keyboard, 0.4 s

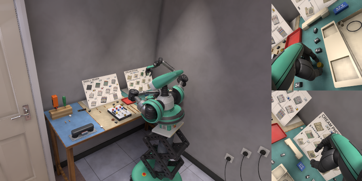R 211 774 1935, -2 100 0, -88 -2 47, 13, tips 15 28 124, 15 67 126, 7 44 74, -10 40 66, -21 39 59. L 250 1044 1751, 0 100 0, 80 0 -60, 8, tips 15 -32 124, 15 -65 125, 6 -44 74, -10 -40 66, -22 -39 59. Base. Camera 1065, 4 45 89, 100 -8 0

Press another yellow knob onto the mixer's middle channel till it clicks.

L> x7 thumb 0 -2 0 index 0 6 0
